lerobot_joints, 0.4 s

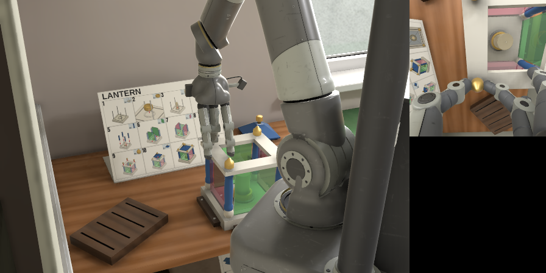R joints 18 18 -19 116 -6 55 168, 444 -269 202, 1 0 -100, -72 70 -1, 18, tips 0 -22 176, 30 95 176, 0 19 178, -30 95 176. Torso joints 776. Base. Camera -166 780 793, 46 -77 -44, -86 -51 -1
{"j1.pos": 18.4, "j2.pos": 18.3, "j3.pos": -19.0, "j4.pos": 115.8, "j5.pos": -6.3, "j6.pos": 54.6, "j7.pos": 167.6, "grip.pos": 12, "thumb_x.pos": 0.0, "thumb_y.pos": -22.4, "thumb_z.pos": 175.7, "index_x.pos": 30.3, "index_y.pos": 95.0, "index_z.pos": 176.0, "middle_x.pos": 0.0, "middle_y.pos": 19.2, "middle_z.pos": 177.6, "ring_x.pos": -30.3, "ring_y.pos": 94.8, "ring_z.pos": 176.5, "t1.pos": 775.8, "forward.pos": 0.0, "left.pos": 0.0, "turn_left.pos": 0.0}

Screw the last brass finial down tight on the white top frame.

{"j1.pos": 22.8, "j2.pos": 18.0, "j3.pos": -14.1, "j4.pos": 115.6, "j5.pos": -8.3, "j6.pos": 54.9, "j7.pos": 152.3, "grip.pos": 17, "thumb_x.pos": 0.0, "thumb_y.pos": -27.1, "thumb_z.pos": 175.8, "index_x.pos": 30.3, "index_y.pos": 94.9, "index_z.pos": 176.1, "middle_x.pos": 0.0, "middle_y.pos": 23.5, "middle_z.pos": 177.3, "ring_x.pos": -30.3, "ring_y.pos": 94.5, "ring_z.pos": 176.6, "t1.pos": 775.7, "forward.pos": 0.0, "left.pos": 0.0, "turn_left.pos": 0.0}
